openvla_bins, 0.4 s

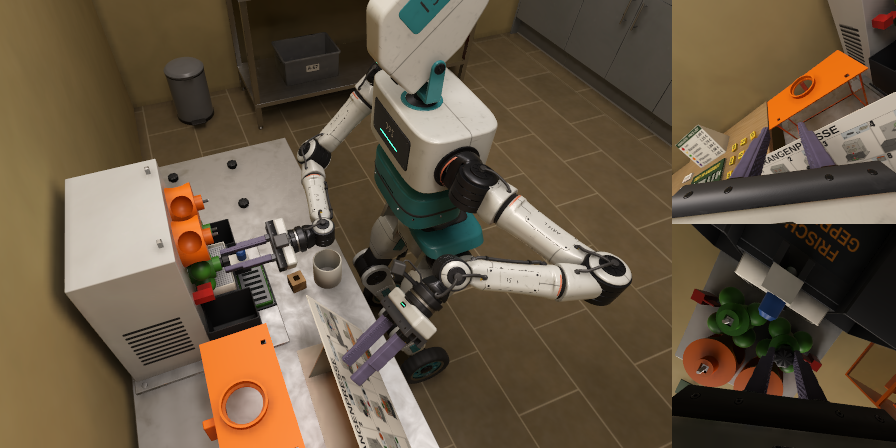R -274 92 1163, -93 27 -24, 33 90 -27, 34. L 35 274 880, -71 71 4, -24 -29 92, 52. Base. Camera 1190, 0 -66 -75

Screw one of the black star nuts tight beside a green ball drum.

128 128 127 109 134 122 56 128 128 128 128 128 128 104 128 128 128
